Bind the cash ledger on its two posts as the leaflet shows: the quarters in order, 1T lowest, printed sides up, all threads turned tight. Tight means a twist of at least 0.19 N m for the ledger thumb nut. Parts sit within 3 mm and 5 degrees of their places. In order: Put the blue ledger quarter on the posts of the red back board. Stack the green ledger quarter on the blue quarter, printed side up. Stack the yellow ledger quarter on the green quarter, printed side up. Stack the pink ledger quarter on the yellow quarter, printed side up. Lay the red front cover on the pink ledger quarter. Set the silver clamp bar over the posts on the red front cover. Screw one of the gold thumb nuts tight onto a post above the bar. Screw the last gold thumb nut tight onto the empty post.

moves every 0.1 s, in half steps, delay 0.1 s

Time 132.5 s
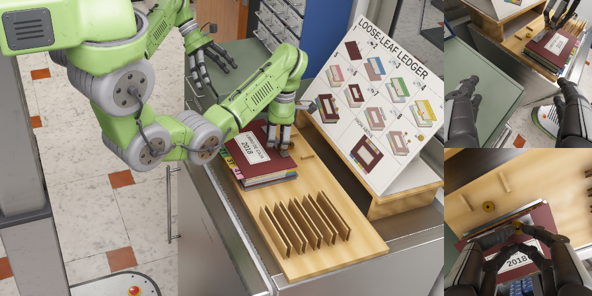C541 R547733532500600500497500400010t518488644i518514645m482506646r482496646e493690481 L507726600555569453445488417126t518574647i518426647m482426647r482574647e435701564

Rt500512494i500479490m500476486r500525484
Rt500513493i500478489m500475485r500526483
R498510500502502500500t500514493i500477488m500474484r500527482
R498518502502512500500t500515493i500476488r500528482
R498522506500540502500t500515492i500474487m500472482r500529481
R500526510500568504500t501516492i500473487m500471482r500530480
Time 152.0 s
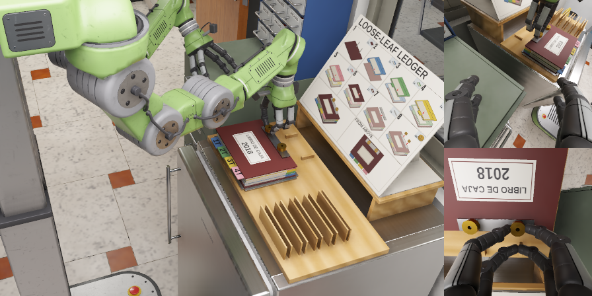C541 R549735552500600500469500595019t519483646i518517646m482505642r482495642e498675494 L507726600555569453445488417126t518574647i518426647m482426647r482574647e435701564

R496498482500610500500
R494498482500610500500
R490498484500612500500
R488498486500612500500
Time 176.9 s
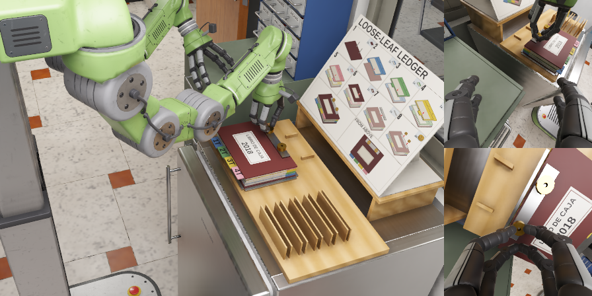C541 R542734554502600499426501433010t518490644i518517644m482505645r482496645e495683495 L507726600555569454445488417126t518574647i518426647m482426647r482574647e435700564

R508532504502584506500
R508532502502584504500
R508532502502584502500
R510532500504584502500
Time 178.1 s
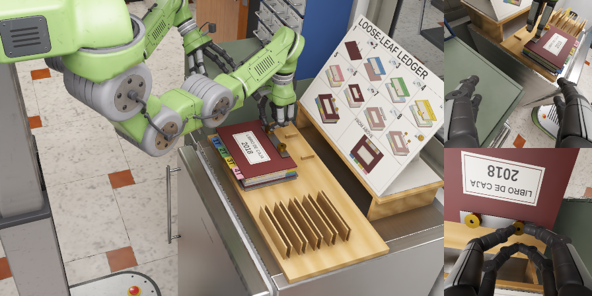C541 R548734552500600499453501588010t518489644i518516644m482505645r482496645e499675495 L506725600555569454445488417126t518574647i518426647m482426647r482574647e435700564

R504532488502586500500
R502532486500586498500
R500532486500586498500
R498532486500586498500
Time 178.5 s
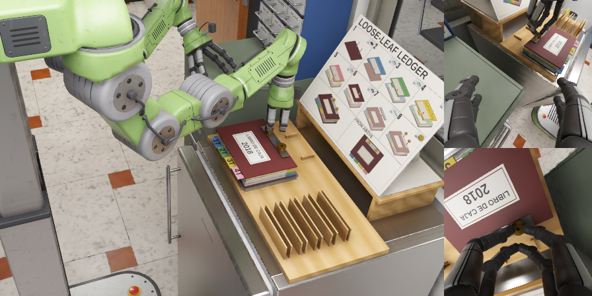C541 R549734550499600500515500599010t518489644i518515644m482505645r482496645e498673493 L506725600555569454445488417126t518574647i518426647m482426647r482574647e435700564

R496532486500586500500
R494532486498588500500
R492532488498588498500
R492532488496586498500
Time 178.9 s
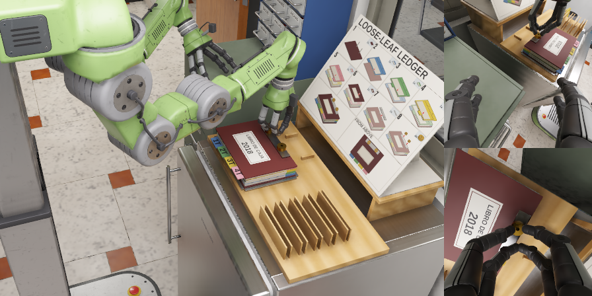C541 R547734548499600501571500571010t518488644i518514644m482505645r482496645e497672491 L506726600555569453445488417126t518574647i518426647m482426647r482574647e435700564

R490532490496586500500
R488532492496586500500
R488532494496580500500
R492532494496552500500
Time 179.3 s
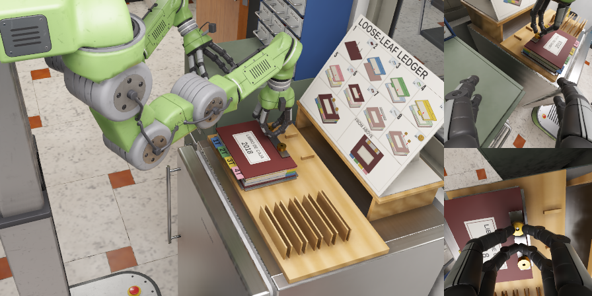C541 R545734547500600502600500508010t517488644i518514644m482505645r482496645e494670488 L507726600555569453445488417126t518574647i518426647m482426647r482574647e435700564

hold
hold
hold
R496532496494524502500e498516502
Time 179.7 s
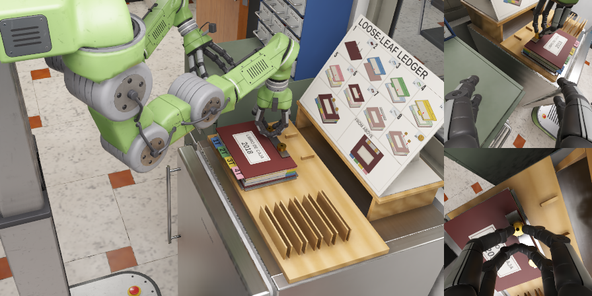C541 R544734547500600502600500493010t517488644i518514644m482505645r482496645e494670488 L506726600555569453445488417126t518574647i518426647m482426647r482574647e435700564

R492532496494546502500e496518502
R492532496494552502500e494510502
R492532496494548502500e496506504
R494532496494532502500
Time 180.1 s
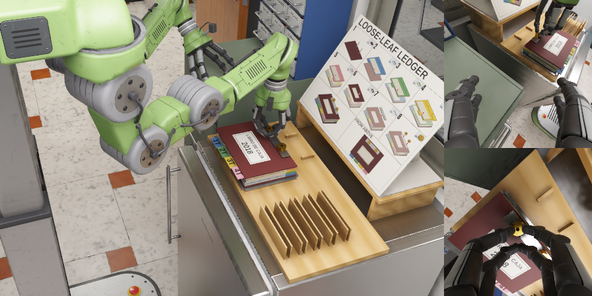C541 R543734547500600502595500468010t517488644i518514644m482505645r482496645e493671488 L507725600555569454445488417126t518574647i518426647m482426647r482574647e435701564

hold
hold
R494532498496536504500e500512504
R490532500496568504500e498510506
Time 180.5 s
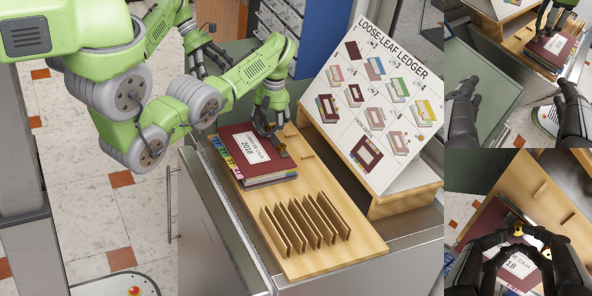C541 R543734547501600502588500453010t517488644i518514644m482505645r482496645e492671488 L507726600555569454445488417126t518574647i518426647m482426647r482574647e435701564

R488532504494578504500e498504508
R490532504494576504500
R492532502496548504500
R496532498496518504500
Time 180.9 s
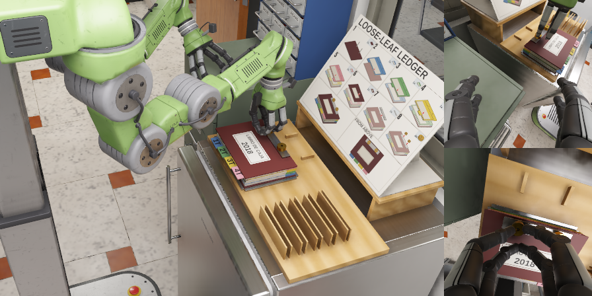C541 R541734549502600502552500415010t517489644i518515644m482505645r482496645e491670489 L507726600555569454445488417126t518574647i518426647m482426647r482574647e435700564

hold
hold
R496518496i500470484e504508502
R496506496t501513494i500478490m500479487r500521486e504512502 Le500500500
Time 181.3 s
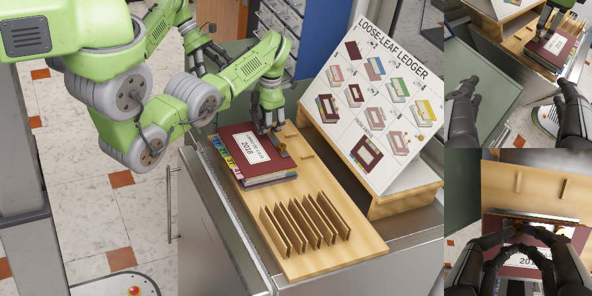C541 R541734549502600501550500413010t517489644i518515644m482505645r482496645e491670489 L507726600555569454445488417126t518574647i518426647m482426647r482574647e435701564

R498502496t501499500i500494498m500500497r500499497e504506502
R496498496t501489502i500506502m500515501r500483501e504498502
Rt501487503i500509503m500517502r500482502e504496502
R498498496500492502500t501486503i500511503
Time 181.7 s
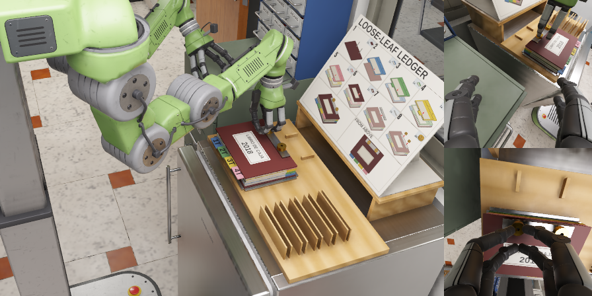C541 R541734549500600500550500413011t517487644i518515644m482508644r482493644e491671489 L507726600555569453445488417126t518574647i518426647m482426647r482574647e435700564

R504500492500454500500t501494501
R510500488500412500500t501500500i500502500
R512502486500392500500i500499499
R514498490502390500500
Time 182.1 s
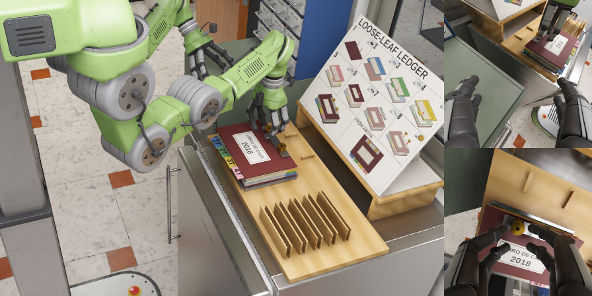C541 R542734547500600499576500435033t518475647i518525647m482522647r482478647e492672488 L507726600555569453445488417126t518574647i518426647m482426647r482574647e435700564

R514500492502390500500
R516498496500390500500
R514498500500388500500
R514500504500388500500
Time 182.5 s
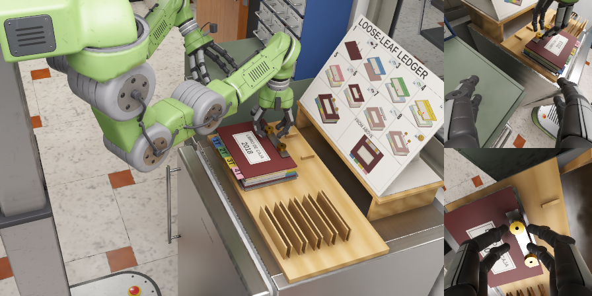C541 R546734546500600500597500524030t519477647i518523646m482523647r482477647e495675489 L507726600555569453445488417126t518574647i518426647m482426647r482574647e435700564

R512500508502390500500
R510498510502390500500t500503500i500498500m500497500r500503500e514512514 Le502498502
R508498512500390500500t500505500i500496500m500495500r500505500
R504500512500396500500t500505500m500495500r500505500
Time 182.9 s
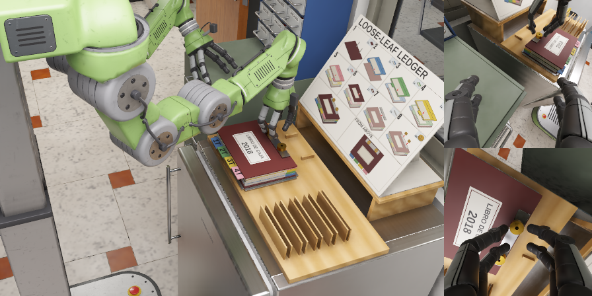C541 R549734549500600500547500588028t519478647i518522646m482522647r482478647e497677492 L507726600555569453445488417126t518574647i518426647m482426647r482574647e435700564

R500498506502436500500t500505500i500496500m500495500r500505500
R498498500502478500500t500499500i500496500m500495500r500505500
Rt500499500i500496500m500495500r500505500
R500500498i500496501m500495500r500505500
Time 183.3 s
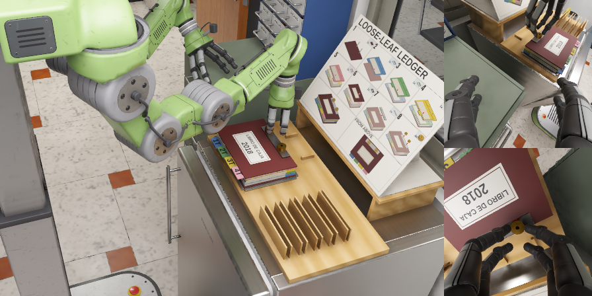C541 R549734550499600500509500600021t519481647i518518646m482516647r482484647e498677493 L507726600555569453445488417126t518574647i518426647m482426647r482574647e435700564

Ri500495500m500495500r500505500
Ri500501500m500495500r500505500
Rm500495500r500506500
Rm500494500r500506500
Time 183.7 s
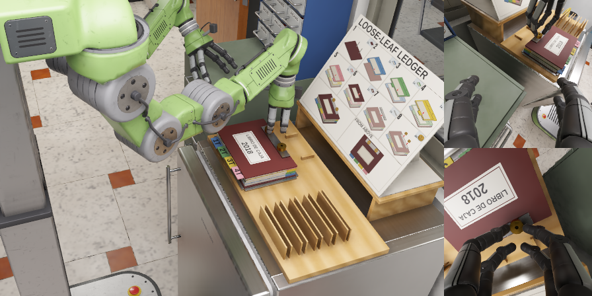C541 R549734551499600500509500600020t519480647i518516647m482511647r482489647e498677493 L507726600555569453445488417126t518574647i518426647m482426647r482574647e435700564

Rt500501500i500499500m500497500r500503500
Rt500507498i500490497m500492496r500508496
hold
Rt500507498i500489497m500492496r500508496
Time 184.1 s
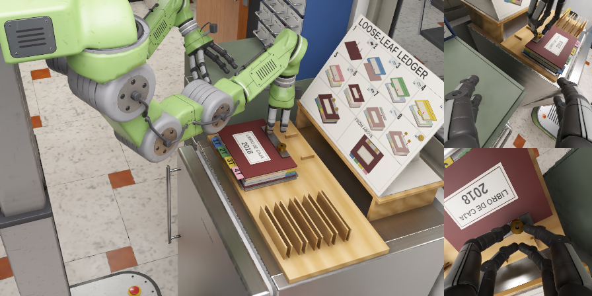C541 R549734550499600500509500600018t519482647i518516646m482506646r482494646e498677493 L507726600555569453445488417126t518574647i518426647m482426647r482574647e435700564

Ri500491497
hold
Rt500505498i500492497m500491496r500509496
Ri500490496m500490495r500510495
R498504496t500505499i500489496m500488495r500511495
R498510494500504498500t500506498i500488495m500487494r500513494
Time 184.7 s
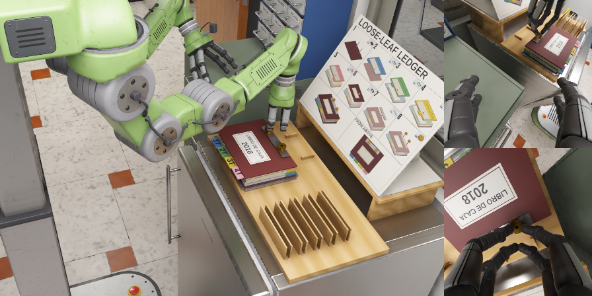C541 R549733551499600500510500600010t519486645i518513646m482506646r482495646e498677493 L507726600555569453445488417126t518574647i518426647m482426647r482574647e435700564

R498518494500508498500t500507497i500487494m500486493r500514493
R498524494498510500500t500508497i500485494m500485493r500515493
R498528494498512502500t500509497i500484494m500484492r500516492
R498532492500514500500i500483493m500483491r500517491
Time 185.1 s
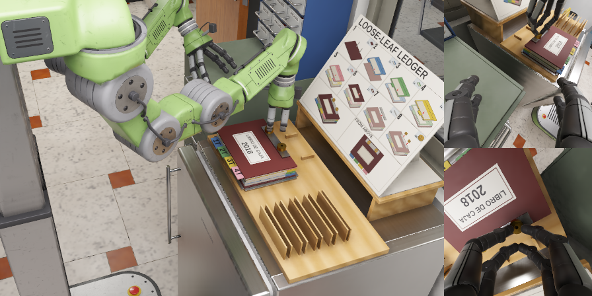C541 R549733550500600500515500599010t518486645i518513645m482506646r482495646e498677493 L507726600555569454445488417126t518574647i518426647m482426647r482574647e435700564

R498534492500516500500t501511496i500482492m500482490r500519490
Rt501512496i500481491m500480489r500520489
Ri500479491m500479489r500521489
Rt501513495i500478490m500478488r500522488
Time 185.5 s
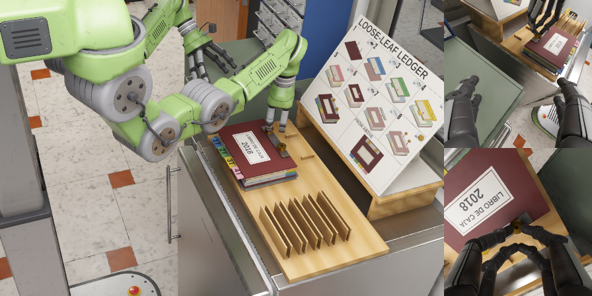C541 R549733550499600501522499598010t517486645i518512645m482505646r482495646e499677493 L507726600555569453445488417126t518574647i518426647m482426647r482574647e435700564

Rt501514495i500477489m500477487r500523487
R498534494498506498500t501515494i500476488m500476486r500524486
R496534490498524498500t501516494i500475488m500475485r500525485
R496534488498544500500t501517493i500474487m500474484r500526484
R494534486498552500500t502518492i500473486m500473483r500527483
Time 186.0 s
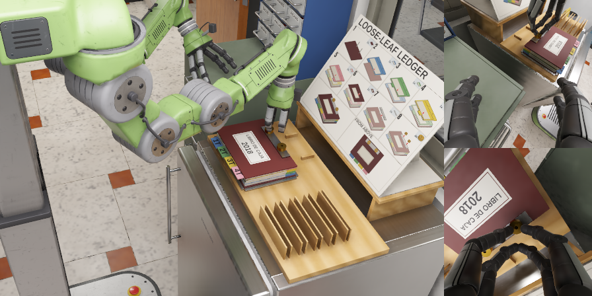C541 R549733549499600501537499593010t516486645i518512645m482505645r482495646e498676492 L507726600555569453445488417126t518574647i518426647m482426647r482574647e435700564

R492534488498550500500t502519492i500472485m500472482r500528482
R492534490496532500500t502519491i500471484m500471481r500529481
Rt502520491m500470481r500530480
Rt503521490i500469483m500469479r500531479
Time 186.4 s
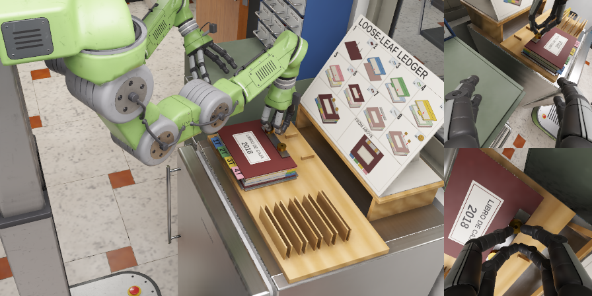C541 R549734548499600501556500583010t516486644i518511645m482505645r482495646e498676491 L507726600555569453445488417126t518574647i518426647m482426647r482574647e435700564

R494534494498504498500t503522490i500468482m500468478r500532478
hold
hold
R494524496496502500500t502522490
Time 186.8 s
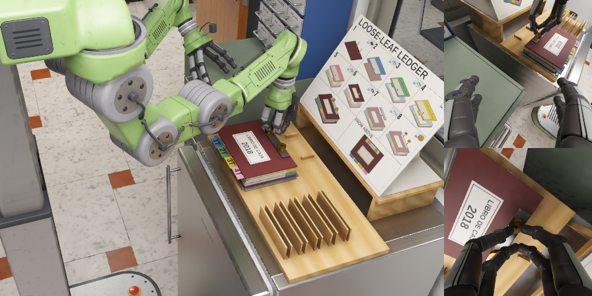C541 R549733548500600502557499582010t516486644i518512645m482505645r482495645e498676491 L507726600555569454445488417126t518574647i518426647m482426647r482574647e435700564

R494514496t502515494i500478489m500479487r500521487
R494506496t502500499i500497498m500502497r500498497
R494496496t502490502i500512502m500518501r500481501
R494484496t502488502i500515502m500520502r500480502
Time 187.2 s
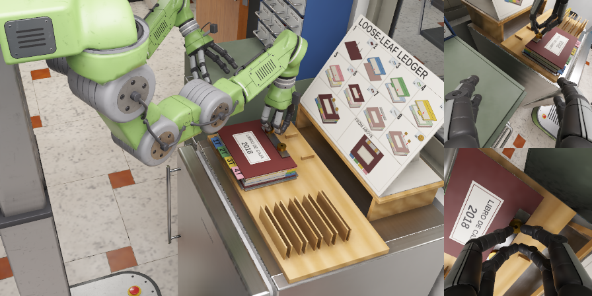C541 R549733548499600500557501582012t517485644i518513645m482508644r482492644e497676491 L507726600555569453445487417126t518574647i518426647m482426647r482574647e435700564

R496470494t501495502i500509502m500511502r500489502
R496464488502500496500t501496501i500507501m500508501r500492501
R498466478504500492500t500493500i500508500m500509500r500491500
R498458462504500488500t500487500i500513500m500514500r500485500
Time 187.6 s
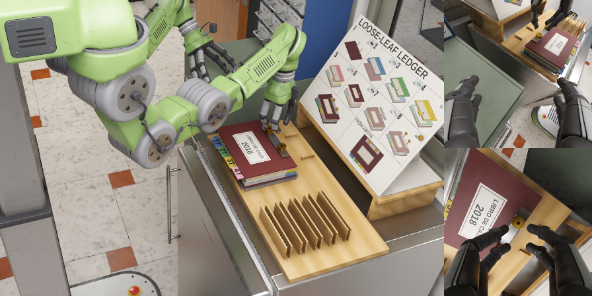C541 R548727546503600501557497582034t519475647i518525647m482524646r482476647e495675489 L507726600555569453445488417126t518574647i518426647m482426647r482574647e435700564

R500452444506500486500t500484500i500516500m500517500r500483500
R506458422506500484500t500483500i500518500m500519500r500481500
R512468406506500482500t500482500i500519500m500519500r500481500
R514476400506500482500t500482500i500519500m500519500r500481500
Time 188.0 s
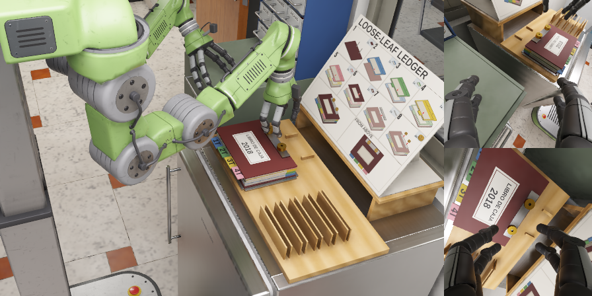C541 R550718534514599506556487582069t518457647i518542647m482542647r482458647e489678480 L507726600555569453445488417126t518574647i518426647m482426647r482574647e435700564

R516480400506500482500t500482500i500519500m500519500r500481500
R518482400506500482500t500482500i500519500m500519500r500481500
R516484400506500482500t500483499i500517499m500518499r500483499
R516484400504502482500
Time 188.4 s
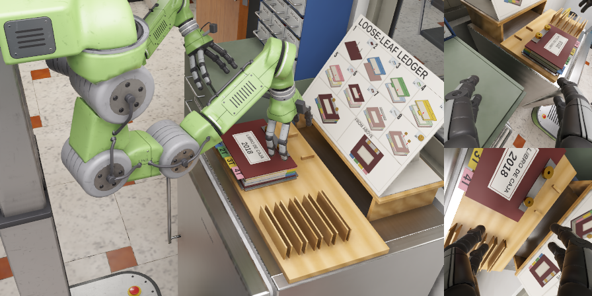C541 R554713510529595513553473581122t518431647i518569647m482569647r482431647e478687462 L507726600555569453445488417126t518574647i518426647m482426647r482574647e435700564

R516482402504502482500t500496501m500505500
R514484410504500484500t500499500
R512488422504500486500
R510492442504500488500
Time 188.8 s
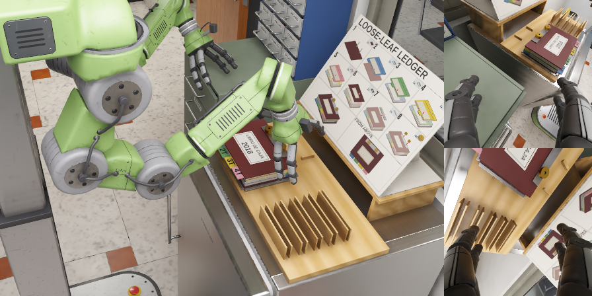C541 R557710492539591516550465579126t518427647i518574646m482574647r482426646e472690455 L507726600555569453445488417126t518574647i518426647m482426647r482574647e435700564

R506494464
R502498482500502498500
hold
hold
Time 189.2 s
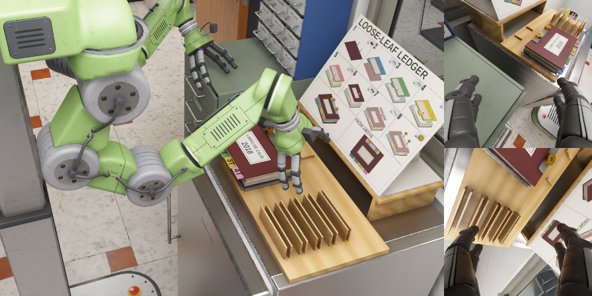C541 R558709486543589517548461579126t518426646i518574646m482574647r482426646e469692452 L507726600555569453445488417126t518574647i518426647m482426647r482574647e435700564

hold
hold
R498498498
hold
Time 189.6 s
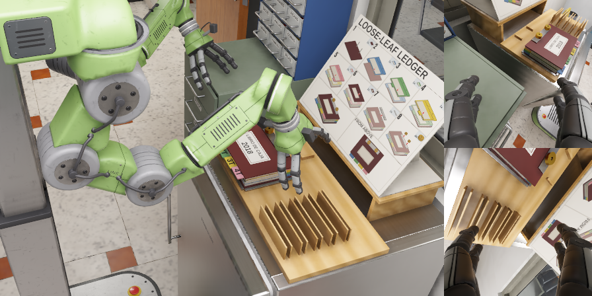C541 R558709486543589517549461578126t518426646i518574646m482574647r482426646e469692452 L507726600555569453445488417126t518574647i518426647m482426647r482574647e435700564

hold
hold
hold
hold
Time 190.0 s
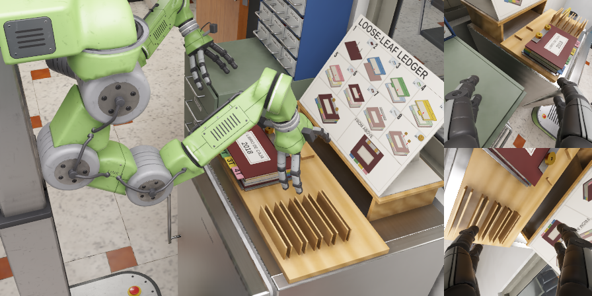C541 R558709486543589517549461578126t518426646i518574646m482574647r482426646e469692452 L507726600555569453445488417126t518574647i518426647m482426647r482574647e435700564

done
